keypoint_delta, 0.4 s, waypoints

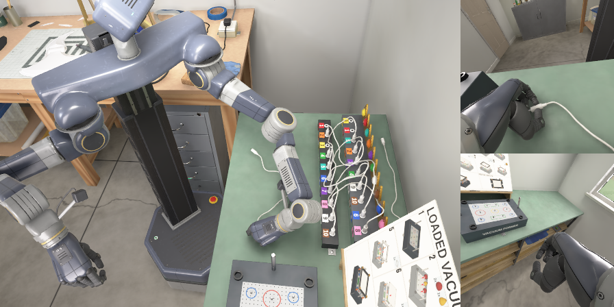R -393 773 338, 24 97 12, 44 0 -90, 0, tips 18 36 106, 18 57 108, 6 44 75, -10 40 66, -22 39 60. L -12 1031 563, -10 94 33, 96 0 29, 1, tips 18 -34 106, 19 -56 108, 6 -45 62, -10 -43 55, -22 -42 50. Base. Camera 1032, -8 74 66, 99 11 0

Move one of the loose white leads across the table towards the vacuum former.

R501500500499500500499500500i499500500m500500500r500500499l500500500 L500500500504500500494499497t500504500i499496500r500501501l500500500 B500500500
